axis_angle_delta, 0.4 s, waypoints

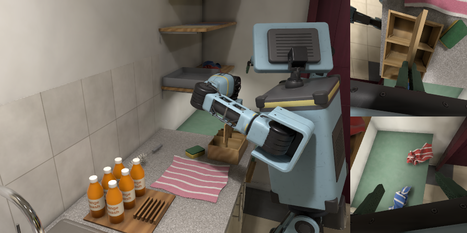R 407 -550 1284, 35 -50 -79, -82 -58 0, 110. L 364 -93 1106, 0 0 -100, 98 19 0, 5. Base. Camera -213 1161 1659, 56 -75 -36, -81 -59 -2

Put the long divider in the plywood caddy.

right position: 0.0 0.0 0.0; rotation: 0.26 -0.45 0.86 0.2
left position: 0.1 0.0 -2.0; gripper: 0.0
base: 0.0 0.0 0.0
